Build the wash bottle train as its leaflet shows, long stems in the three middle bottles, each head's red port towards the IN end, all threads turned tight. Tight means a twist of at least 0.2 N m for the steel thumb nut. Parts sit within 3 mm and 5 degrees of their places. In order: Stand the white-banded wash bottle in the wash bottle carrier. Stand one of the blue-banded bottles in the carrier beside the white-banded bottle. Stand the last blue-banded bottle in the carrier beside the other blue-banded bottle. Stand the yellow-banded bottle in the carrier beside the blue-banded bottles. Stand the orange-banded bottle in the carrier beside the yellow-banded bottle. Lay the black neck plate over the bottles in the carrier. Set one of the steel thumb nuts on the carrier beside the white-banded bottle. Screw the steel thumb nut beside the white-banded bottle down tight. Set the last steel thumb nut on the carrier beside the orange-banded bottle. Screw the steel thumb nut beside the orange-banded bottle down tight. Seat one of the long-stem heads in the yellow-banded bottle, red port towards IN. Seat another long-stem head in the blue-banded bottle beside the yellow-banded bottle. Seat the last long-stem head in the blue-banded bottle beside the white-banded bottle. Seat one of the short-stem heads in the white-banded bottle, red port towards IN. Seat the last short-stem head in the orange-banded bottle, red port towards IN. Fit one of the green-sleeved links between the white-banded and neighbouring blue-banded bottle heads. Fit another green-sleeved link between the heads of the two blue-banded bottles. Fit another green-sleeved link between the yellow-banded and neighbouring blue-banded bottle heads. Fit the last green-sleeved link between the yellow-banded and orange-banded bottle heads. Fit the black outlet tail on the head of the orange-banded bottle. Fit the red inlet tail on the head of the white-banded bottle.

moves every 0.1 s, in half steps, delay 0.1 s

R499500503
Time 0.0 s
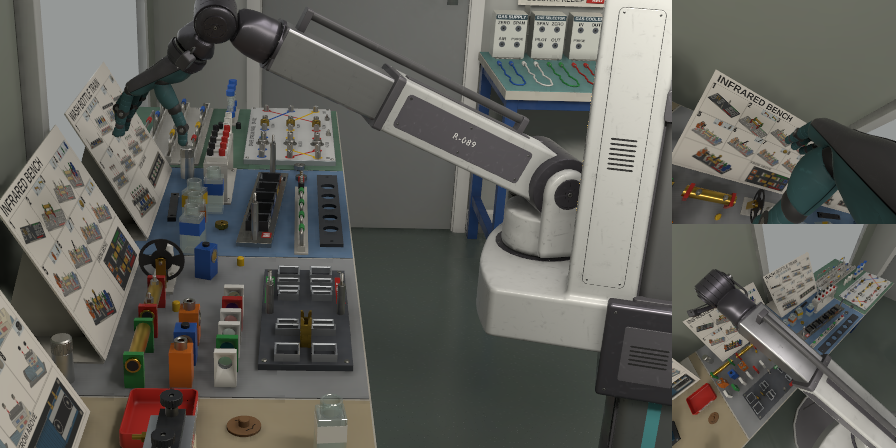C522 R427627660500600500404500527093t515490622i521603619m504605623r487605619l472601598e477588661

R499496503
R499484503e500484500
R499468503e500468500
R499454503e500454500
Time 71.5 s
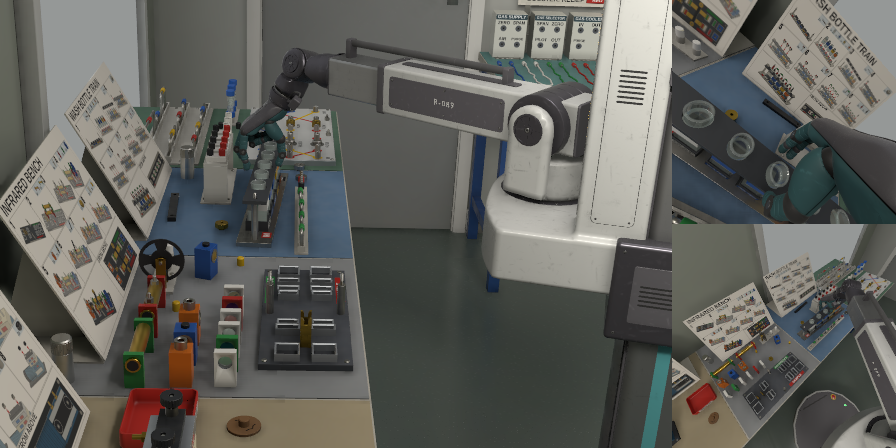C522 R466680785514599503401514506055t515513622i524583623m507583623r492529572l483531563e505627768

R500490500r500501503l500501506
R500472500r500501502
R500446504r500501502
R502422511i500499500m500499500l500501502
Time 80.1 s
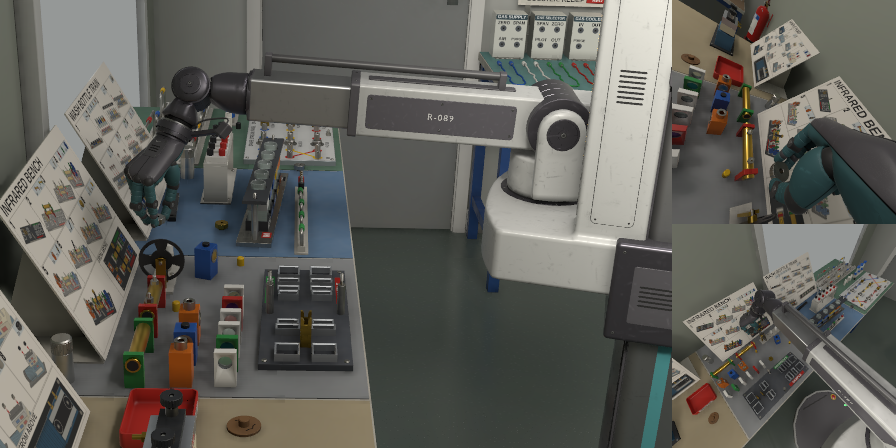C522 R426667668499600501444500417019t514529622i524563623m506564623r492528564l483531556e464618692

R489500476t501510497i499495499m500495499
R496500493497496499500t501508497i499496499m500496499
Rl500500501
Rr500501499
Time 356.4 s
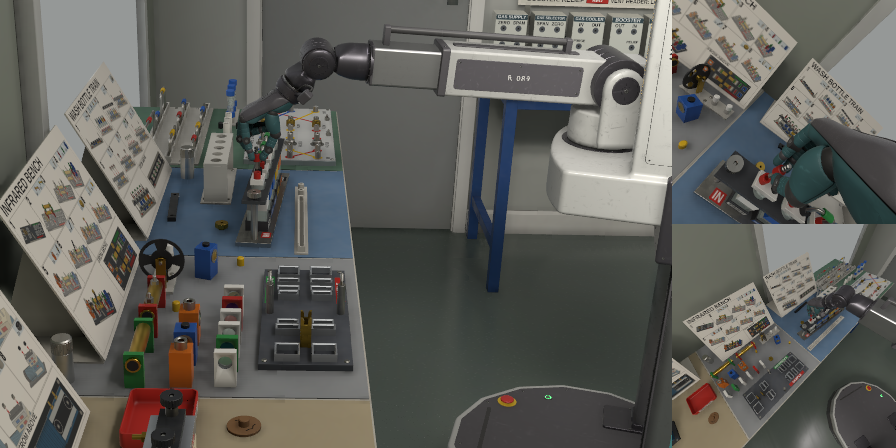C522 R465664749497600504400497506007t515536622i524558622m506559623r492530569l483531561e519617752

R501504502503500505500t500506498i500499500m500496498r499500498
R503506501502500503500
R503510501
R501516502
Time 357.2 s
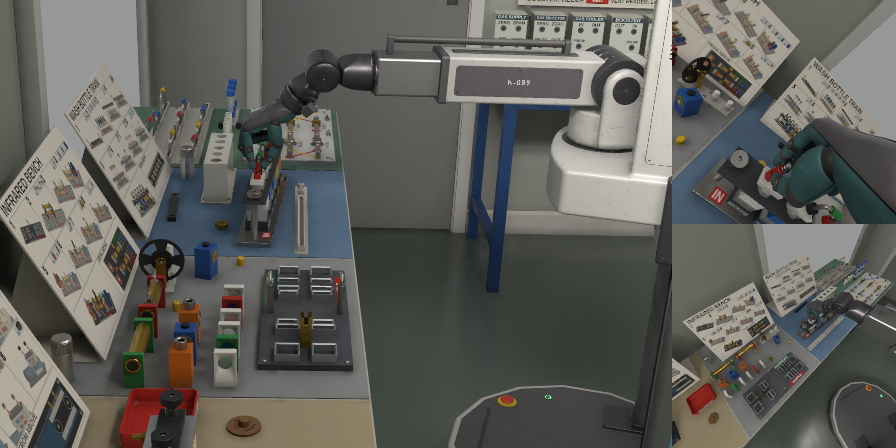C522 R466669749494600506400493506007t515536622i524558622m507559623r492529568l483531561e522621751

Rm499497499l500500502
hold
hold
Rt500502499i499500500m500498499
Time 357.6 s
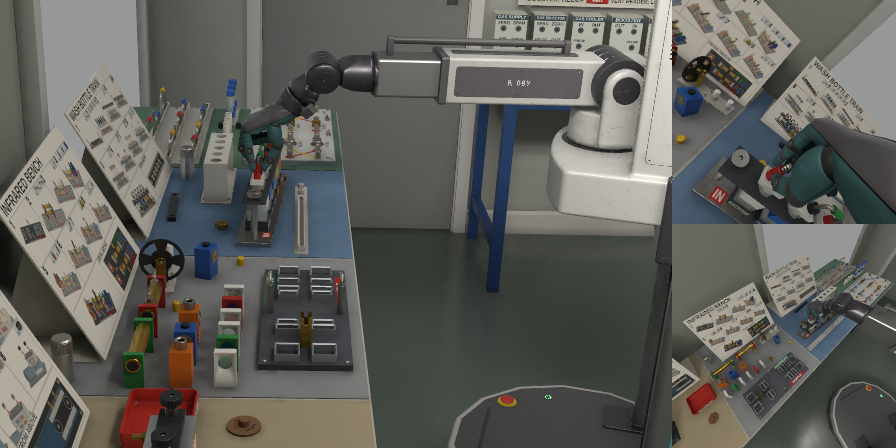C522 R466669749494600506400493506007t515536622i524558622m506559623r492529570l482531563e522622751

Rt500499500i500499500m501500500l500500499
Ri500501500m501501500
R499498503t500499500
Rt500499500i500502500m500501500
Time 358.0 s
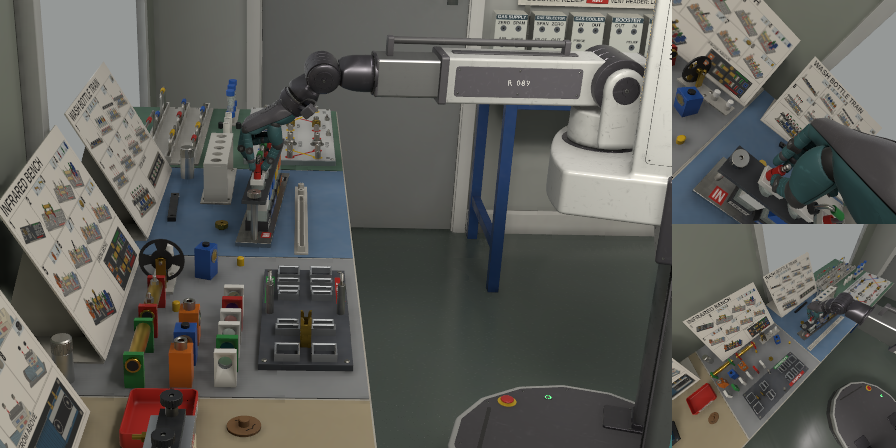C522 R466669749494600506400493506009t515535622i524559622m507560623r492529570l482531562e522622751

Rt500498500m500502500
Rt500495500i500505501m500505500r500500501l501500501
Rt500493500i500509501m500508500r500501503l500501502
Rt500493500m500507500r500500505l500502504
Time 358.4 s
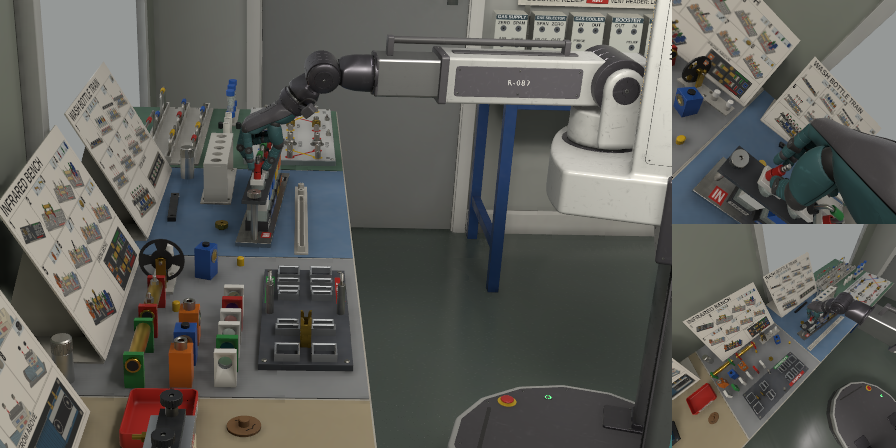C522 R466669749494600506400493506016t515532622i524562623m507563623r492529570l482531562e522622751

Ri500505500l500501505
R499484503r499501505l500501506
R499466503
R501444502l500501504
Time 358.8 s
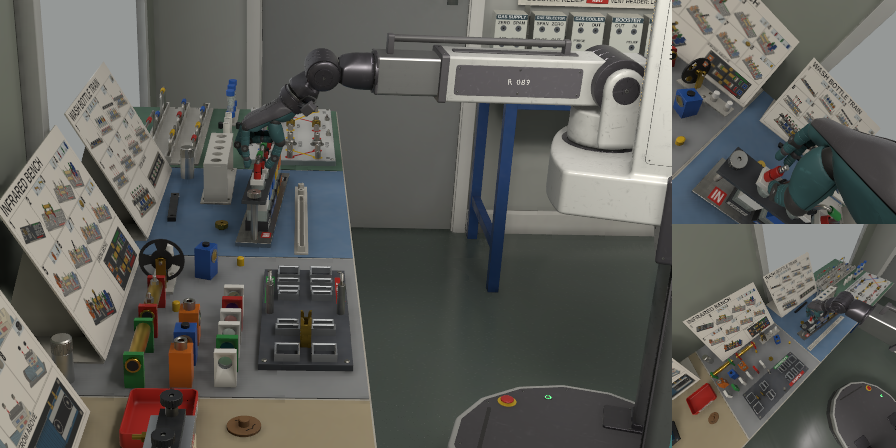C522 R466667749494600506400493506027t515526622i524568623m507569623r492530576l482532568e522621751

R504432502499496498500r500501501l500500502
R528448503498494497500t500496500i500504500m500504500
R557476506497494495500t500493500i500507500m500507500
R583496506496494493500t501490500i500510500m500510500
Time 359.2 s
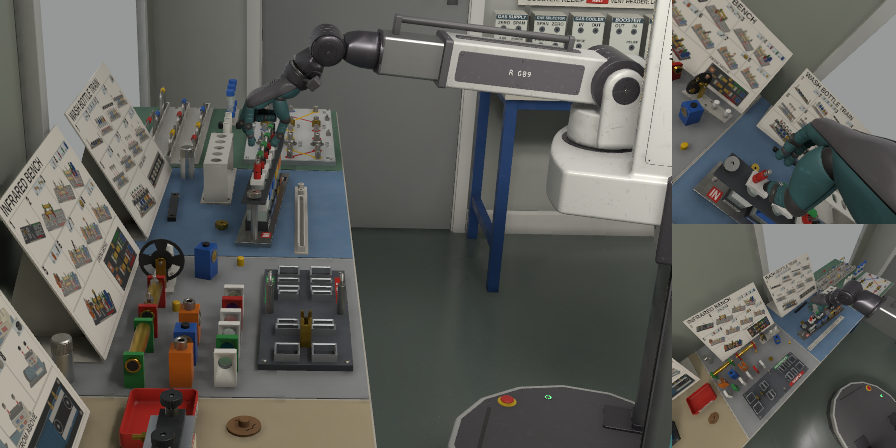C522 R470656749495600505400495503031t514524622i524571623m507571623r491531578l482532570e523611752

R593504507496494493500i500508500
R580506505496494493500
R555506505497494495500t500498500
R527504504
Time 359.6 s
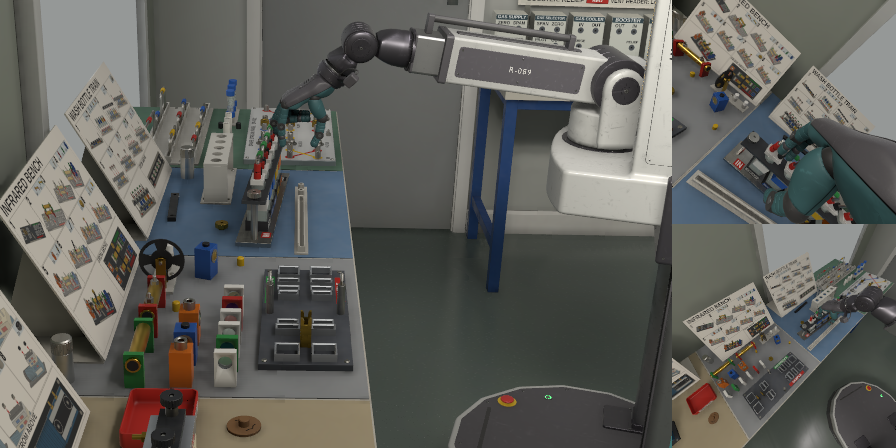C522 R487656749498600502400498499048t515516622i524580623m507579623r491531578l482532570e539610755

R508502505499500498500
hold
hold
hold
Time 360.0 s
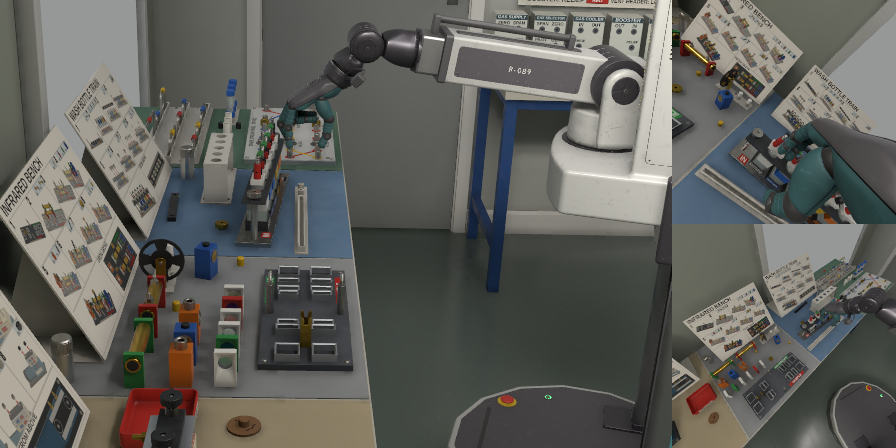C522 R489657750499600501400499498049t515515622i524580623m507580623r491531578l482532570e542611755

hold
hold
hold
hold
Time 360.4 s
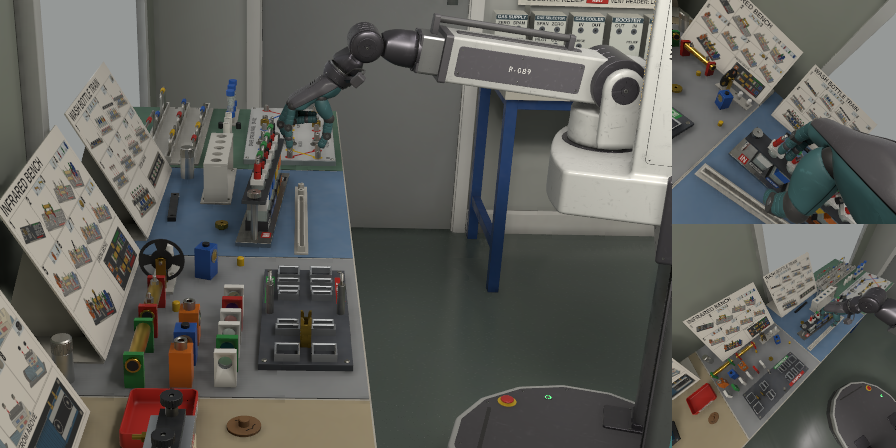C522 R489657750499600501400499498049t515515622i524580623m507580623r491531578l482532570e542611755

hold
hold
hold
hold
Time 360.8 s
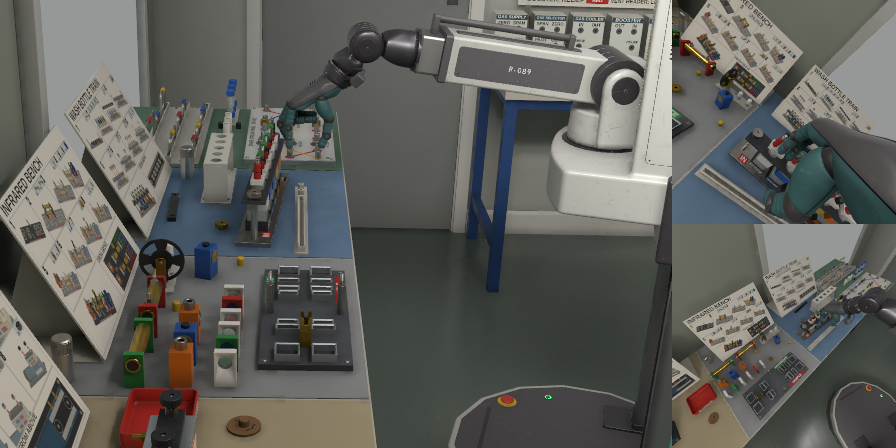C522 R489657750499600501400499498049t515515622i524580623m507580623r491531578l482532570e542611755

done
